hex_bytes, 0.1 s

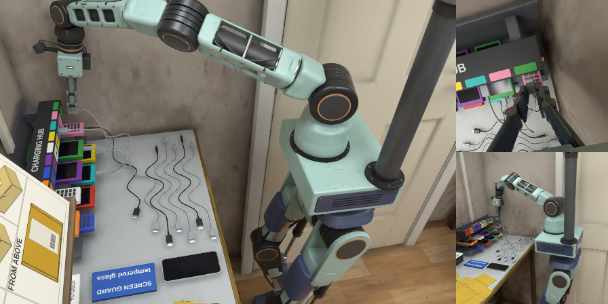R -427 737 1000, -17 99 -4, -22 0 98, 16. Base. Camera 929, 2 67 74, 100 -3 0

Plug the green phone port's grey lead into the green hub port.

8037FC80C800800800FFF800800800
